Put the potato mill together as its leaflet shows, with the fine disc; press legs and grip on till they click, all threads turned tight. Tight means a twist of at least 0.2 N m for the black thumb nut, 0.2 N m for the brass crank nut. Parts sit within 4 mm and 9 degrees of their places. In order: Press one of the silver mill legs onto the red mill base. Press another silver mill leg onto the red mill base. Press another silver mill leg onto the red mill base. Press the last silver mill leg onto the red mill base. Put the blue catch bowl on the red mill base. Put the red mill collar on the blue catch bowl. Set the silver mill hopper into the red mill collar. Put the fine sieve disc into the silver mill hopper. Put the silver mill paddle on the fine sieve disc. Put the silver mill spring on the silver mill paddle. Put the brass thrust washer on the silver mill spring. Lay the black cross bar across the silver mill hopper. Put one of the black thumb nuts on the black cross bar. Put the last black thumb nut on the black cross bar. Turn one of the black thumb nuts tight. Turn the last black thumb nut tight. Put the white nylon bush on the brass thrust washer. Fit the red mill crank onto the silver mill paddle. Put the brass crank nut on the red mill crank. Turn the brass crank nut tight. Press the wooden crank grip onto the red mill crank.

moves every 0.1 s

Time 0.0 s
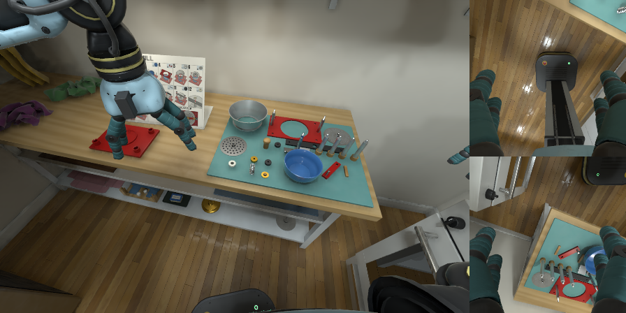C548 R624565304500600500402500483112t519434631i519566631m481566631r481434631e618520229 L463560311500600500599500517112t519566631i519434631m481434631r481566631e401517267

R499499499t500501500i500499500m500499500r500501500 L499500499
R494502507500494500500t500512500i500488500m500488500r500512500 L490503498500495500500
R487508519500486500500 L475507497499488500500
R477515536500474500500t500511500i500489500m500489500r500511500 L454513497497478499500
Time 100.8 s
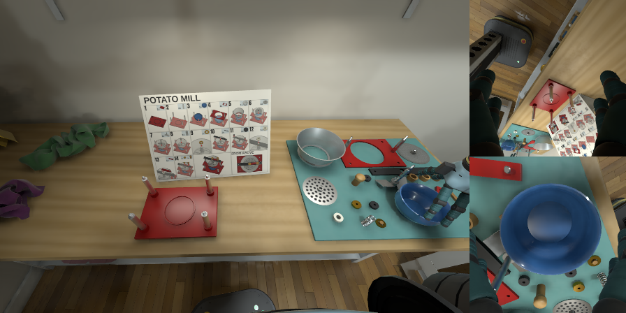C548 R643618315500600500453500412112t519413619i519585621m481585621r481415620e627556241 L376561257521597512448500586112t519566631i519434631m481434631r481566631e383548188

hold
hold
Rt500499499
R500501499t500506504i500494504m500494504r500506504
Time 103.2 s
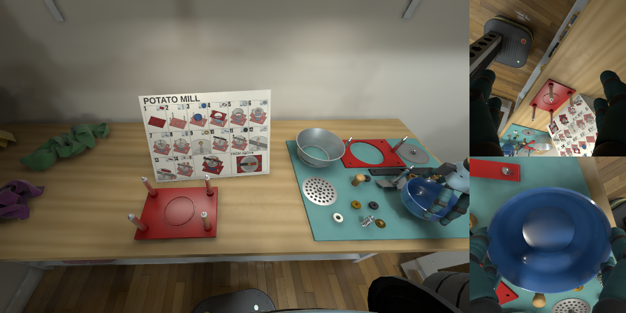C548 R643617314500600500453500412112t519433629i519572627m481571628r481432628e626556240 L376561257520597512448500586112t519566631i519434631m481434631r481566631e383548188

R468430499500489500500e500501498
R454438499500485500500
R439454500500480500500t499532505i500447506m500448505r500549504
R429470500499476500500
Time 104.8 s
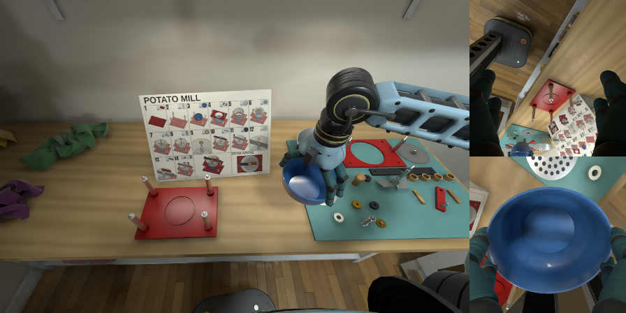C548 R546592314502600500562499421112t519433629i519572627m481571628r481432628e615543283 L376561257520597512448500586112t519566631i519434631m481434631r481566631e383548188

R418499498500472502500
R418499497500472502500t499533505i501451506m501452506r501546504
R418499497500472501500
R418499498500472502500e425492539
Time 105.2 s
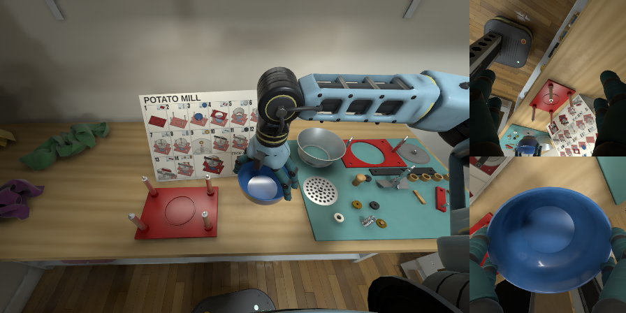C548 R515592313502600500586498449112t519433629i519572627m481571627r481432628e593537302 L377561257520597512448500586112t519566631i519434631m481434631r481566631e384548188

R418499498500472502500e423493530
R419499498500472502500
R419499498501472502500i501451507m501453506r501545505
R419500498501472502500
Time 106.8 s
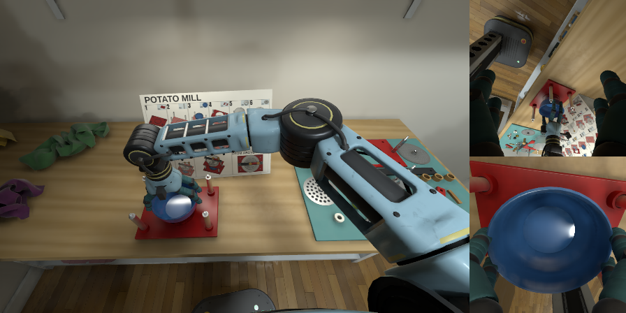C548 R457619312500600500599500516112t519434629i519572627m481571627r481432629e532551307 L377561257521597512448500586112t519566631i519434631m481434631r481566631e384548188

Ri501453507m501455507r501544505
Ri501453507m501455507r501543505
R501499499i501453507m501455507r501543505
Ri501453507m501455507r501543505
Rt499535505i501453507m501455507r501543505
Ri501453507m502455507r502543505
R502498499i502453507m502455507r502543505
Ri502453507m502455507r502543505
Ri502453507m502455507r502543505
Ri502453507m502455507r502543505
Ri502453507m502455507r502543505
Rt498536505i502453507m502456507r502543505
R502501498i502453507m502456507r502543505
R502504497499500499500i502453507m502456507r502543505
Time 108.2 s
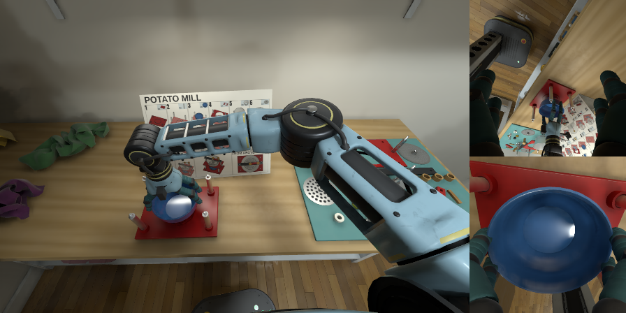C548 R457619312500600500599500516112t519434629i519572627m481572627r481432629e532551307 L377561257521597512448500586112t519566631i519434631m481434631r481566631e384548188

R502507497t499536505i502453507m502456507r502543505
R501509498i502453507m502456507r502543505
R501509499i502453507m502456507r502543505
R501507500t499537505i502453507m502456507r502543505
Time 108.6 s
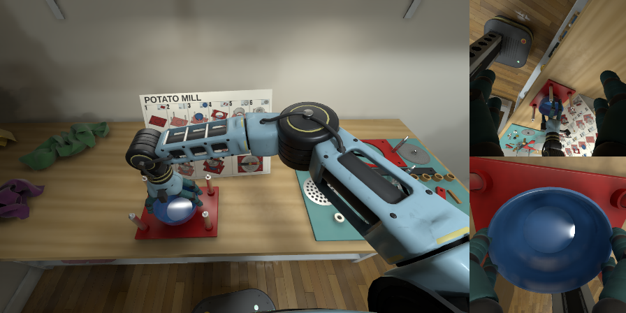C548 R457622312501600499599499516112t519434629i519572627m481572627r481432629e532553307 L377561257521597512448500586112t519566631i519434631m481434631r481566631e384548188

R502504500i502453507m502456507r502543505
R502502499i502453507m502456507r502543505
Ri502453507m502456507r502543505
Ri502453507m502456507r502543505
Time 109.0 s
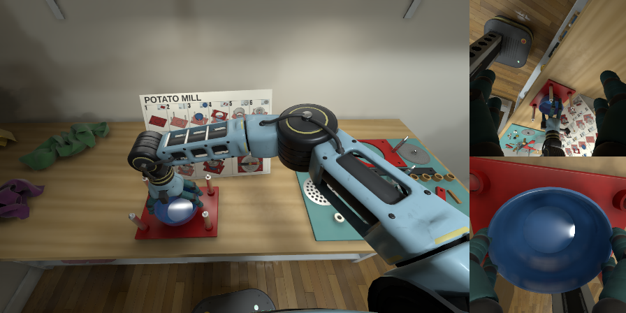C548 R457624312501600499599499516112t519434629i519572627m481572627r481432629e532553307 L377561257521597512448500586112t519566631i519434631m481434631r481566631e384548188

Ri502453507m502456507r502543505
Ri502453507m502456507r502543505
R501500499t499519504i501477507m501478506r501522505
Rt500499500i500499500m500499500r500499500
Rt500498500i500502499m500502499r500498500
Rt500496500i500503498m500503498r500496500
Rt500488494i500511494m500511494r500488494
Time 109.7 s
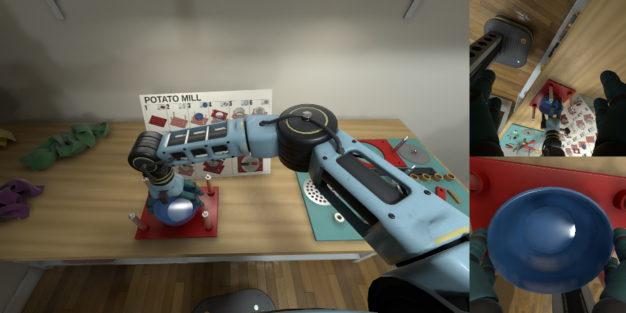C548 R457624312501600499599499516112t519431628i519575625m481574626r481429628e532553307 L377561257521597512448500586112t519566631i519434631m481434631r481566631e384548188

Rt500486491i500516490m500516490r500487492
Rt500490493i500510494m500511493r500492494
Rt500498498i500501499m500501499r500498498
R502492499t500502502i500493504m500493504r500502501
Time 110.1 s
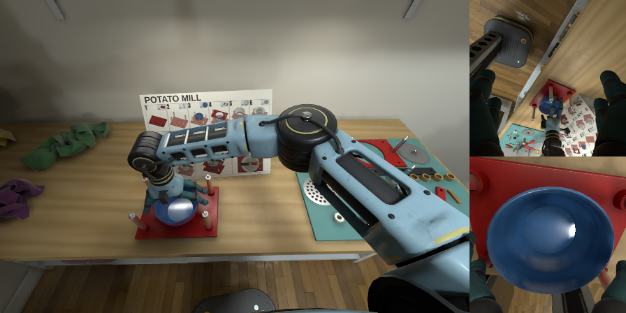C548 R457624312501600499599499516112t519418621i519588618m481587618r481418622e531553307 L377561257521597512448500586112t519566631i519434631m481434631r481566631e384548188

R501478499t500503502i500492505m500492505
R504460501r500502501
R510444504500499501500
R524444512
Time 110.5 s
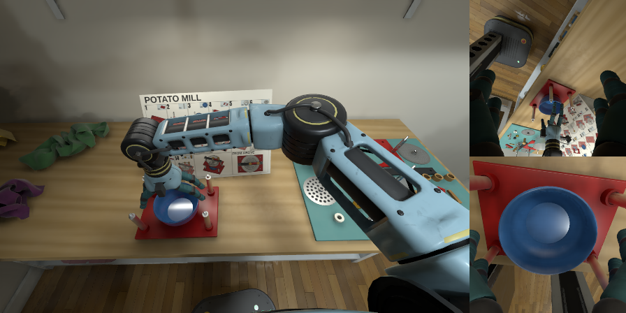C548 R458613312501600499599500516112t519421623i519580623m481580623r481421623e534548308 L377561257521597512449500586112t519566631i519434631m481434631r481566631e384548188

R543457522499499502500
R559476531499500503500
R569492536499500504500
R572501538499500504500
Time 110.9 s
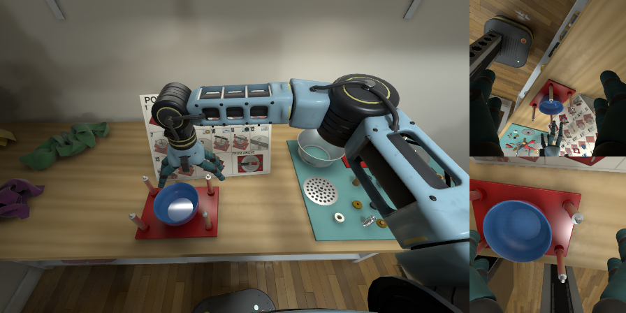C548 R474602322496600499598504517112t519421623i519580623m481579623r481421623e553543312 L377561257521597512448500586112t519566631i519434631m481434631r481566631e384548188

R572505538499500504500
R572507537499500504500e563504493
R572507537499500504500
R573507537500499504500
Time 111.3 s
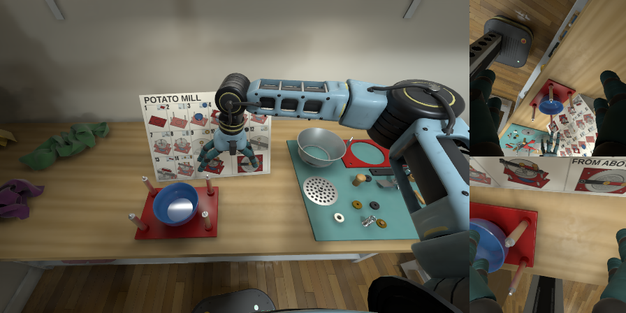C548 R498604335491600498598509517112t519421623i519580623m481579623r481421623e576545310 L377561257521597512448500586112t519566631i519434631m481434631r481566631e384548188

R572507538500499504500
R566507534500500503500
R554507528500500502500
R536505518
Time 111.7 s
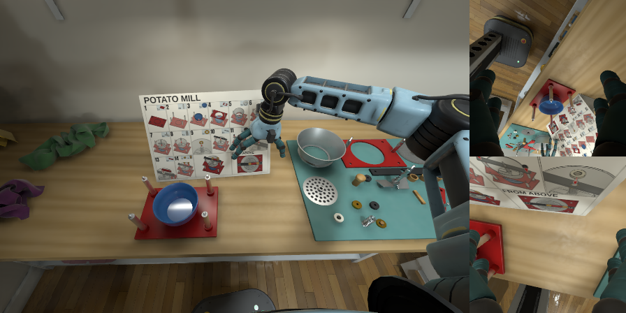C548 R520607348486599497597514518112t519421623i519580623m481579623r481421623e591548305 L376561257521597512448500586112t519566631i519434631m481434631r481566631e384548188

R519503509500500500500
hold
hold
hold
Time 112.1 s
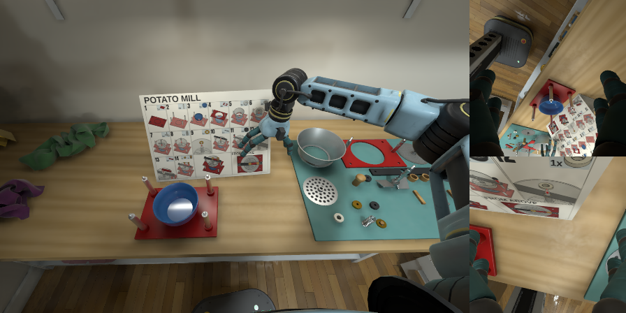C548 R525607350486599497597515518112t519421623i519580623m481579623r481421623e593548304 L376561257521597512448500586112t519566631i519434631m481434631r481566631e384548188

R501499499
B500498500
B500491498
B499482496
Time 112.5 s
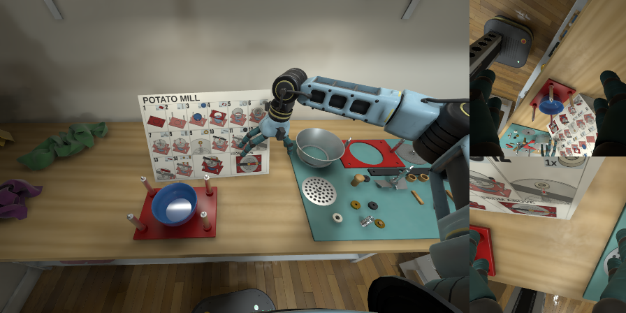C548 R526607350486599497597514518112t519421623i519580623m481579623r481421623e593548304 L377561257521597512448500586112t519566631i519434631m481434631r481566631e384548188

B499472494
B498462492
B498453490
B498446488
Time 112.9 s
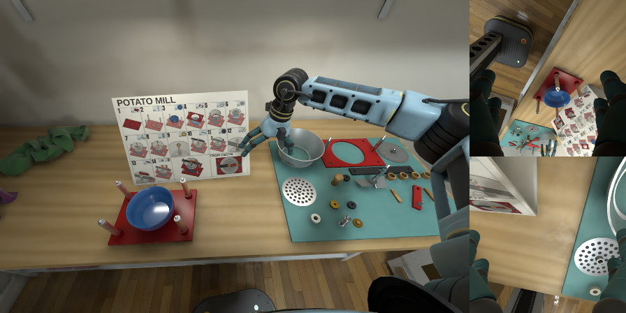C548 R526607350486599497597514518112t519421623i519580623m481579623r481421623e591548304 L377561257521597512449500586112t519566631i519434631m481434631r481566631e382548187

B498441487
B497436486
B496432486
B496429485
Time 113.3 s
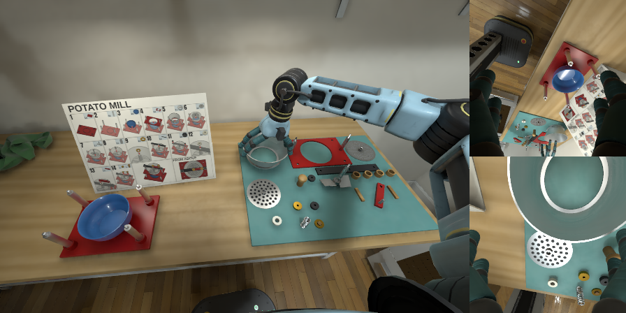C548 R525607350486599497597514518112t519421623i519580623m481579623r481421623e589548303 L377561257521597512448500586112t519566631i519434631m481434631r481566631e381548186

B497429485
B497430485
B497432485
B497435486
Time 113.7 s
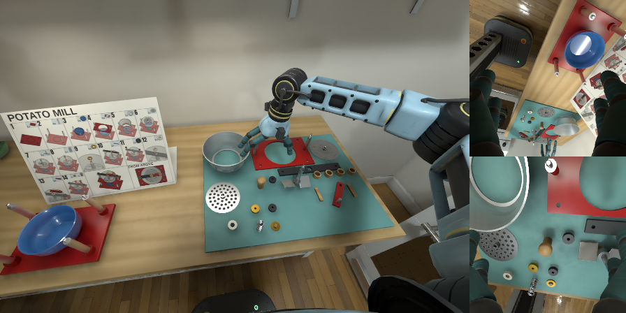C548 R525607350486599497597514518112t519421623i519580623m481579623r481421623e588548303 L376561257521597512448500586112t519566631i519434631m481434631r481566631e380548186

B497440487
B497446488
B498453490
B498462492
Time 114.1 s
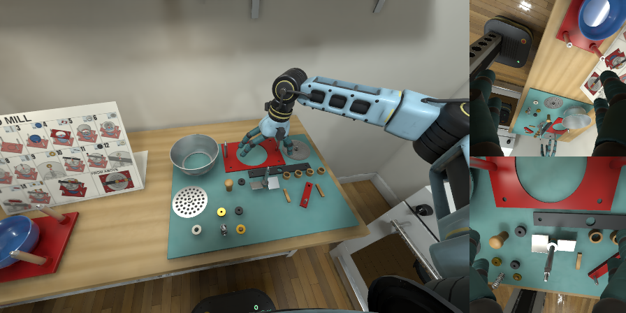C548 R525607350486599497597515518112t519421623i519580623m481579623r481421623e589548304 L376560257520597512448500586112t519566631i519434631m481434631r481566631e381548187

B499471494
B499480495
B500490498
hold
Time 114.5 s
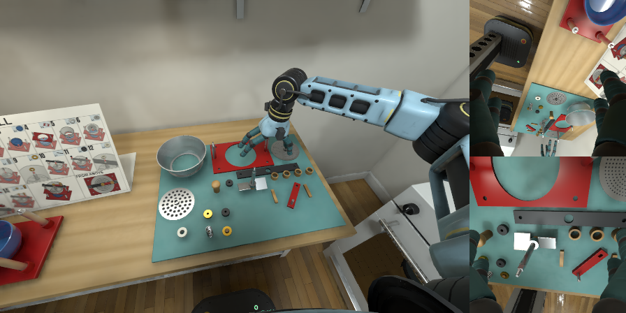C548 R525607350486599497597515518112t519421623i519580623m481579623r481421623e591548303 L376560257520597512448500586112t519566631i519434631m481434631r481566631e383548188

hold
hold
hold
hold
